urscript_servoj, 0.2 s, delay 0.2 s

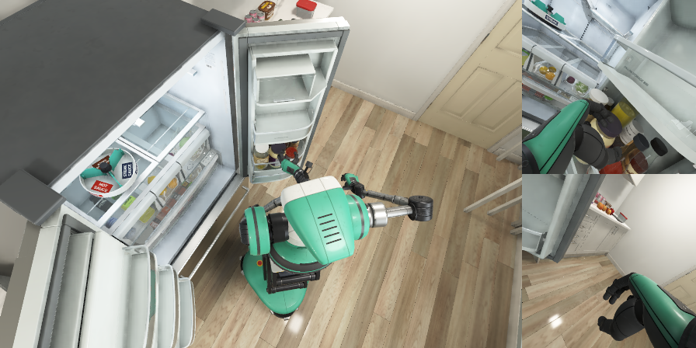R joints 38 99 -85 125 -8 -34 105, 349 -405 136, 18 -3 -98, 97 -17 18, 29, tips 15 25 124, 23 69 125, 7 69 126, -10 40 66, -22 39 60. L joints 30 -3 -62 121 -56 -110 128, 423 -34 438, 91 -29 -30, -31 -95 -1, 43, tips 15 -17 125, 24 -76 125, 6 -76 125, -10 -40 66, -21 -39 60. Torso joints 398. Base. Camera -318 283 1615, 47 -11 -87, -16 -99 4
servoj([0.6682, 1.7279, -1.4870, 2.1850, -0.1367, -0.5906, 1.8293]) # right
rq_move(177) # right
set_thumb([0.015, 0.025, 0.124]) # right
set_index([0.023, 0.069, 0.125]) # right
set_middle([0.007, 0.069, 0.126]) # right
set_ring([-0.010, 0.040, 0.066]) # right
set_little([-0.022, 0.039, 0.060]) # right
servoj([0.5233, -0.0523, -1.0893, 2.1127, -0.9691, -1.9155, 2.2362]) # left
rq_move(139) # left
set_thumb([0.015, -0.017, 0.125]) # left
set_index([0.024, -0.076, 0.125]) # left
set_middle([0.006, -0.076, 0.125]) # left
set_ring([-0.010, -0.040, 0.066]) # left
set_little([-0.021, -0.039, 0.060]) # left
set_torso([0.398])
set_base([0.000, 0.000, 0.0000])

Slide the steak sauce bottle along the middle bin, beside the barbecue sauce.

servoj([0.6684, 1.7296, -1.4868, 2.1863, -0.1367, -0.5902, 1.8295]) # right
servoj([0.6881, -0.0421, -1.1055, 1.9395, -0.7974, -1.9014, 2.3868]) # left
set_thumb([0.015, -0.018, 0.125]) # left
set_index([0.024, -0.077, 0.125]) # left
set_ring([-0.010, -0.041, 0.066]) # left
